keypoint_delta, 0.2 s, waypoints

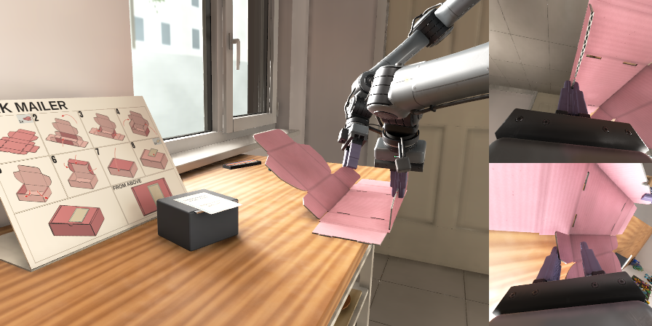R 307 234 1097, -27 79 -56, 6 -56 -83, 39. L 345 229 831, 19 91 38, -88 0 47, 2. Base. Camera 1034, 0 20 98, 100 0 0

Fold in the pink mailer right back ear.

R500500501500507509502494490 L499501501506500496498500500 B500500500
